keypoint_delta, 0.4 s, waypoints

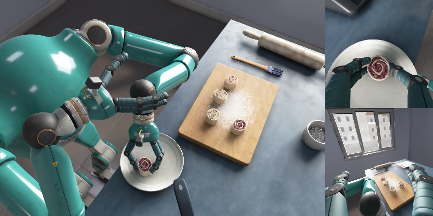R -49 479 402, 78 7 62, 62 9 -78, 126, tips 0 -75 146, 12 74 147, -12 74 147. L -55 797 319, 0 80 -60, -99 9 12, 35, tips 0 27 145, 12 -25 147, -12 -27 147. Camera 827, 0 83 56, 100 0 0

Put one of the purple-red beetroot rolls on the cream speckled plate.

R500500500 L500501500496500501505499500t500502500i500497500m500498500
